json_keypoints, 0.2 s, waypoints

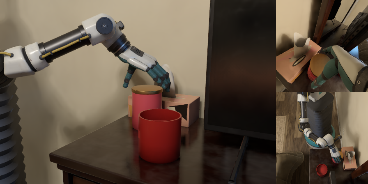R 603 -334 135, 19 24 -95, 88 -48 5, 96, tips 16 -23 118, 22 109 123, 4 112 125, -13 115 119, -30 109 99. Camera 359 -1141 308, 25 94 -22, 97 -26 0
{"arm": {"points": [580.4, -362.9, 249.2, 552.5, -306.3, 131.8, 654.0, -362.1, 138.1], "thumb": [15.9, -23.4, 118.4], "index": [21.8, 109.0, 122.9], "middle": [3.6, 112.0, 124.9], "ring": [-13.4, 114.5, 119.0], "little": [-30.1, 109.1, 99.2]}}

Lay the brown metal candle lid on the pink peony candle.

{"arm": {"points": [580.2, -363.2, 252.8, 552.3, -306.6, 135.4, 653.8, -362.4, 141.7], "thumb": [15.5, -25.3, 117.6], "index": [22.1, 111.7, 121.2], "middle": [3.6, 112.1, 124.6], "ring": [-13.6, 114.9, 118.7], "little": [-30.1, 109.4, 99.2]}}
